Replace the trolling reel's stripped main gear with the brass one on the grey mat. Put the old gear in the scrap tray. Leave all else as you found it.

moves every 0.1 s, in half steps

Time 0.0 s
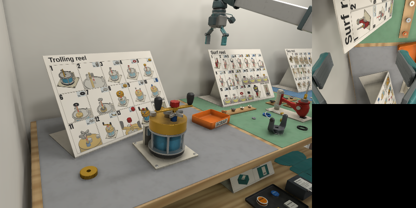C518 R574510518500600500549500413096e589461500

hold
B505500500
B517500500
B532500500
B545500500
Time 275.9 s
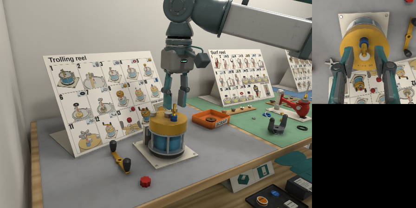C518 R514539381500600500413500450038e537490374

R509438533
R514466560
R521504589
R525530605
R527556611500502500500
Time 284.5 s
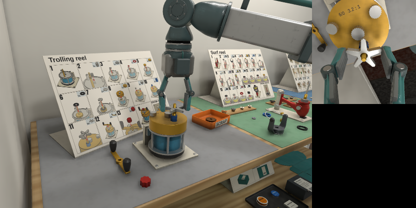C518 R514544381500600500598500519055e537492374

R500512500
R500510500
hold
hold
R500502500500546500500
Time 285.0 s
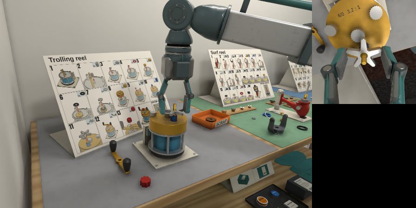C518 R514545381500600500598500520055e537493374

R500502500500590500500
R500502500500622500500
R500502500500632500500
R500502500500636500500
R500502500500636500500
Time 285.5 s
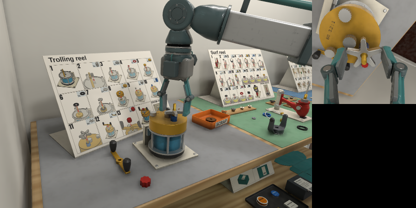C518 R514545381500600500581500442055e537493374

R500502500500636500500
R500502500500636500500
R500502500500636500500
R500502500500636500500
R500502500500636500500
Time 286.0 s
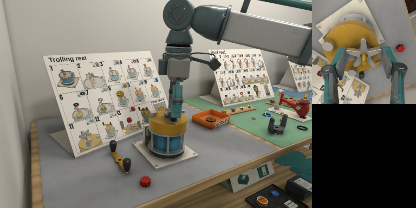C518 R514546381500600500493500400055e537493373

R500502500500636500500
R500502500500636500500
R500502500500636500500
R500502500500636500500
R500502500500636500500
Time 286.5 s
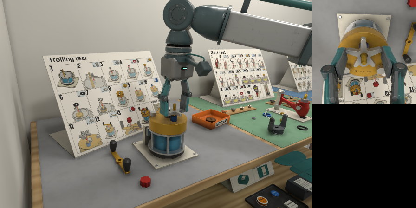C518 R514546381500600500411500454055e537493373

R500502500500636500500
R500502500500636500500
R500502500500636500500
R500502500500636500500
R500502500500636500500
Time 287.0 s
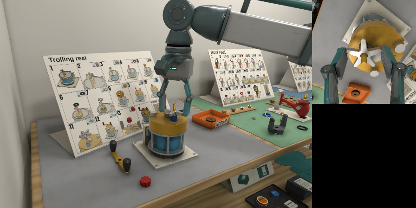C518 R514546381500600500414500551055e537494373

R500502500500636500500
R500502500500636500500
R502502500500628500500
R502502500500596500500
R502502500500558500512
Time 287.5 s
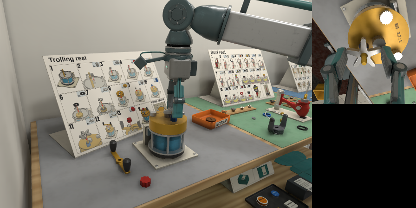C518 R514546381500600500492500600055e537494373

hold
hold
R500502500500502500500
hold
hold
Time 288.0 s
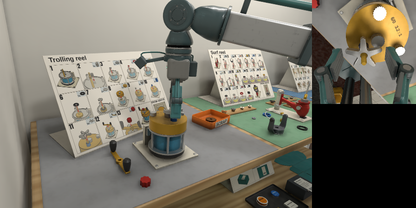C518 R514546381500600500503500600067e537494373

R500500500500492500500
R500500500500454500500
R500500500500412500500
R500500500500382500500
R500500500500370500500
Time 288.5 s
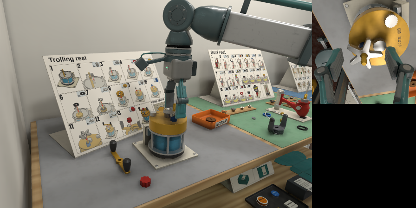C518 R514546381500600500462500593067e537494373

R500500500500366500500
R500500500500364500500
R500500500500364500500
R500500500500366500500
R500498500500366500500
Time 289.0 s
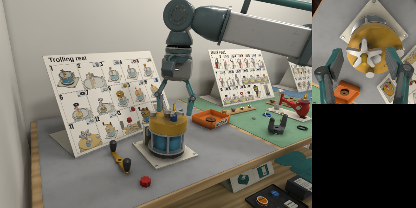C518 R514546381500600500402500518067e538494373

R500498500500366500500
R500500500500366500500
R500500500500366500500
R500500500500364500500
R500500500500364500500
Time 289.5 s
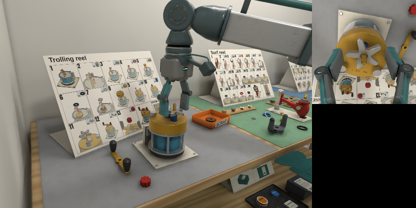C518 R514546381500600500433500426067e538494373

R500500500500364500500
R500500500500366500500
R500500500502366500500
R500500500502366500500
R500500500500364500500
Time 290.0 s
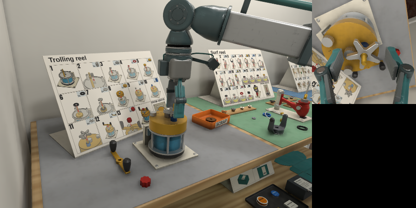C518 R514546381500600500527500404067e538494373

R500500500500364500500
R500500500500366500500
R500500500500366500500
R500500500500366500500
R500500500500364500500
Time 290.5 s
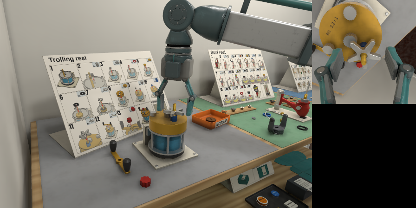C518 R514546381500600500596500472067e537494374

R500500500500364500500
R500500500500366500500
R500500500500366500500
R500500500500372500500
R500500500500410500500
